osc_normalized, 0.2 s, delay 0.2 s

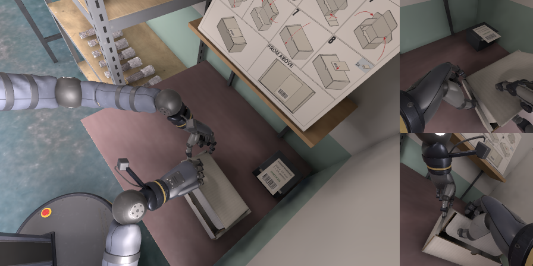R 588 0 910, 47 15 -87, 84 20 50, 29, tips 14 16 125, 15 75 126, 7 44 74, -10 40 66, -22 39 60. L 645 63 861, -13 -52 -84, -98 -6 19, 45, tips 17 -5 125, 15 -87 125, 6 -44 74, -10 -40 66, -22 -39 59. Base. Camera 470 -164 1528, 26 40 -88, 93 -34 13

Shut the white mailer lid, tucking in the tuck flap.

[-0.018, 0.002, -0.039, 0.007, -0.061, 0.004, 0.73, 0.008, 0.012, -0.006, 0.000, 0.000, 0.000, 0.000, 0.000, 0.000, 0.000, 0.000, 0.000, 0.000, 0.000, 0.000, 0.000, 0.000, 0.000, 0.000, 0.000, 0.000, 0.07, 0.000, 0.000, 0.000, 0.000, 0.000, 0.000, 0.000, 0.000, 0.000, 0.000, 0.000, 0.000, 0.000, 0.000, 0.000, 0.000, 0.000, 0.000]
